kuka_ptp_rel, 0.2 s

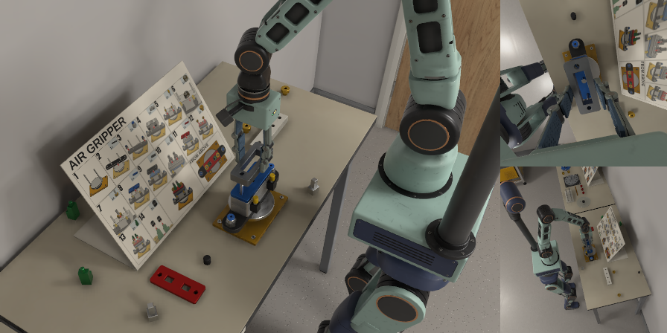R joints -7 12 8 132 -3 36 -73, 362 91 193, 0 0 -100, 100 1 0, 47. Torso joints 435. Base. Camera -53 844 1054, 34 -61 -72, -87 -50 1

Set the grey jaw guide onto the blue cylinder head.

PTP_REL {A1 0.05, A2 0.33, A3 -0.06, A4 0.01, A5 -0.08, A6 -0.33, A7 -0.06}
GRIP(38.3)
